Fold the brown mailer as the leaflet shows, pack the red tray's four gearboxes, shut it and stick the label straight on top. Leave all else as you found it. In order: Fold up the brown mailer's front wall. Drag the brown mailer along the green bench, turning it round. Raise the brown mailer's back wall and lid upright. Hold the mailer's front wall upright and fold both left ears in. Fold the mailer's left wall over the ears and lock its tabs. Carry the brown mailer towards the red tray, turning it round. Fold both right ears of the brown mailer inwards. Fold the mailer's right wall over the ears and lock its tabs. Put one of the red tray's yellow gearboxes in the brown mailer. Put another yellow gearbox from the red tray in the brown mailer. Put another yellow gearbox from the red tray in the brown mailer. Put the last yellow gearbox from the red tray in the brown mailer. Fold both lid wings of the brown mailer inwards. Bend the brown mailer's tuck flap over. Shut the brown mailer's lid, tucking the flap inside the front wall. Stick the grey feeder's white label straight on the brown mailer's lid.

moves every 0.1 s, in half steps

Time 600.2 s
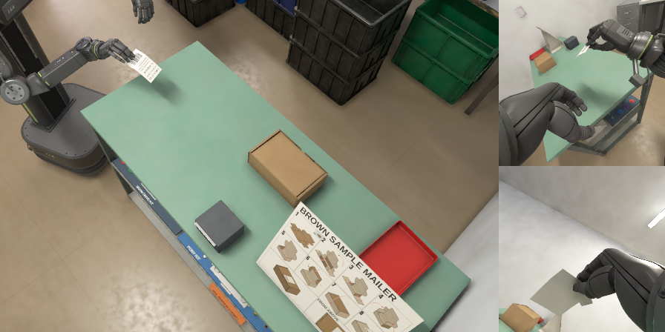C562 R404770502586526457523403488000t513535604i517543606m503544605r490538601l477540592e298793483 L401775557474596493446492584026t513480604i518441605m503441605r489441602l477439592e376745649

B506561446
B506558448
B506555450
Ri501487495 B506552453
B505550456
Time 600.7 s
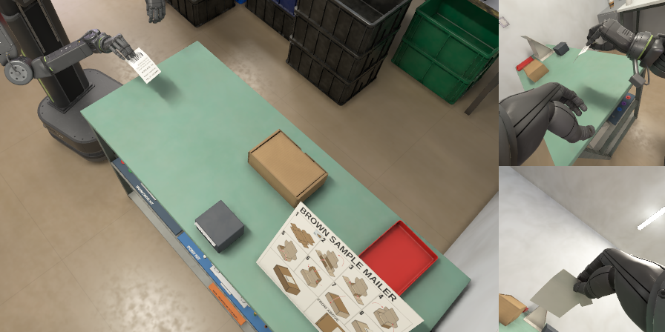C562 R404770504575526440520403484000t512535604i515543605m503544605r490538601l477540592e297793505 L413775558473596498464492593026t513480604i518441605m503441605r489441602l477439592e405745653

B505546459
B504542462
B504538466
B503535469
B503531472
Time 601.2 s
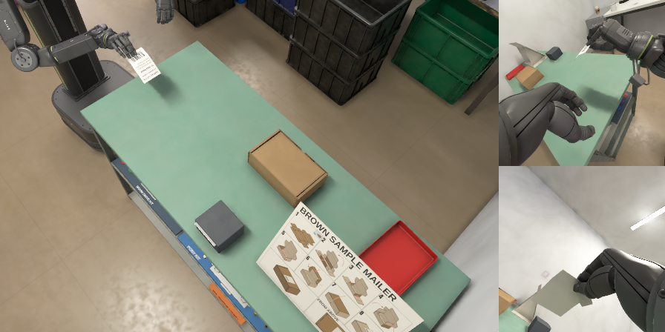C562 R405770506567526430518403481000t512535604i515542605m503544605r490538601l477540592e299793521 L421775558473596502477492597026t513480604i518441605m503441605r489441602l477439592e425745653

B502526476
B502522481
B501518485
B501513488
B500508492
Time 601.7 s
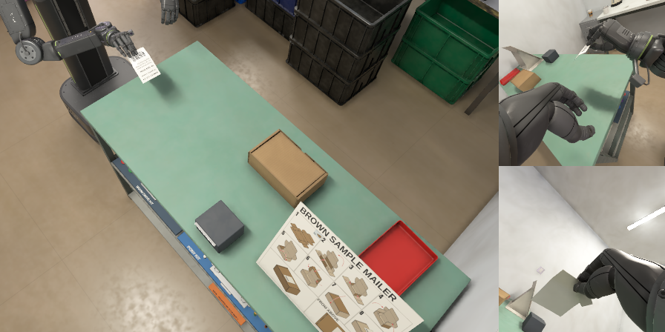C562 R406770507562526426516403480000t512535604i515542605m503544605r490538601l477540592e300793529 L425775558474596503483492598026t513480604i518441605m503441605r489441602l477439592e436745653

B500504496
B500503497
B500505495
B500509492
B500514487
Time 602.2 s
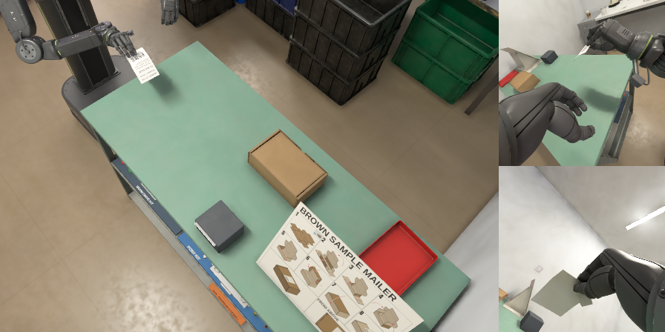C562 R405770506560526425516403480000t512535604i515542605m503544605r490538601l477540592e301793532 L426775557474596504485492599026t513480604i518441605m503441605r489441602l477439592e438745652

B500519483
B500524478
B500528474
B501532470
B501536467
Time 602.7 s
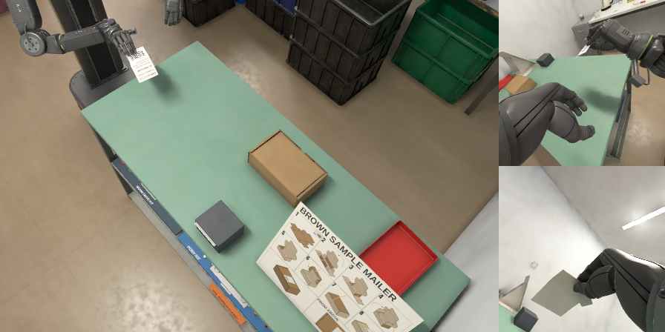C562 R405770508554526420514403479000t512535604i515542605m503544605r490538601l477540592e303793541 L430775557474596506494492599026t513480604i518441605m503441605r489441602l477439592e450745650

B501540463
B501544459
B501548456
B501552453
B501555449
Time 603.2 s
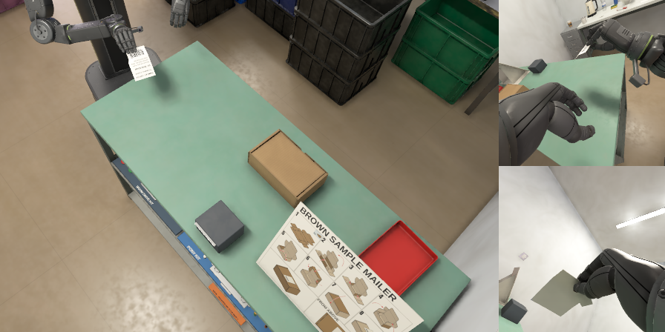C562 R405770510542526413511403477000t512535604i515542605m503544605r490538601l477540592e309793559 L437775555476596510508492599026t513480604i518441605m503441605r489441602l477439592e470745644

B502557446
B503560444
B503563442
B502565439
B502567437
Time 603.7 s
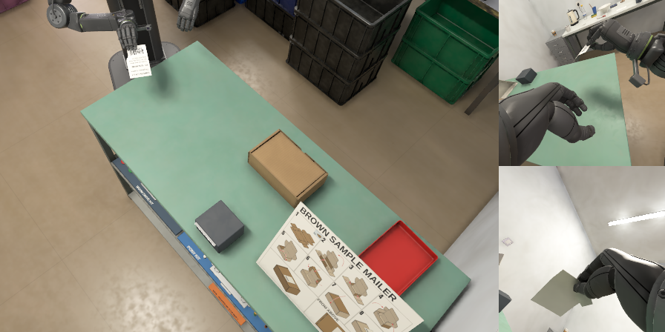C562 R405770513523526406506403475000t512535604i515542605m503544605r490538601l477540592e320793580 L445775551478596515529492595026t513480604i518441605m503441605r489441602l477439592e496745631

B503569436
B504571435
B504572434
B503573433
B503573432
